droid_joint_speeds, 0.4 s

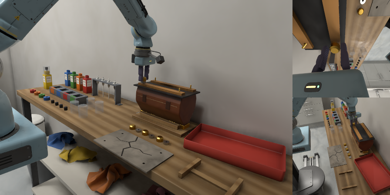R joints 25 36 24 97 -34 59 -112, 582 -87 187, 0 0 -100, -98 -21 0, 33. Torso joints 541. Base. Camera -27 -654 350, 72 63 -28, 67 -74 5

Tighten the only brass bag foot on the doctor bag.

[0.29, 0.15, 0.43, -0.11, -0.40, 0.18, -1.84, 0.54, 0.000, 0.000, 0.000, 0.000]
